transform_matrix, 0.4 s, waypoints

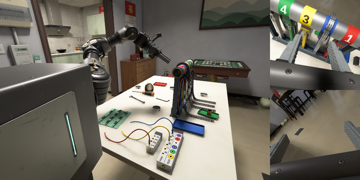R 520 -266 464, 85 52 -7, 46 -80 -38, 110. L 282 736 1052, 82 -4 -57, -4 -100 1, 54. Base. Camera 311 -89 1166, -26 90 -35, 96 27 -2
right matrix: 0.254 0.461 0.850 0.520 -0.289 -0.803 0.521 -0.266 0.923 -0.378 -0.071 0.464; gripper: 0.110
left matrix: 0.573 -0.040 0.819 0.282 -0.012 -0.999 -0.041 0.736 0.820 0.013 -0.573 1.052; gripper: 0.054
base: 0.000 0.000 0.000

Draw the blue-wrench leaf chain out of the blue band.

right matrix: 0.254 0.461 0.851 0.520 -0.290 -0.803 0.521 -0.266 0.923 -0.379 -0.070 0.463
left matrix: 0.537 -0.269 0.799 0.283 -0.152 -0.963 -0.222 0.720 0.830 -0.002 -0.558 0.923
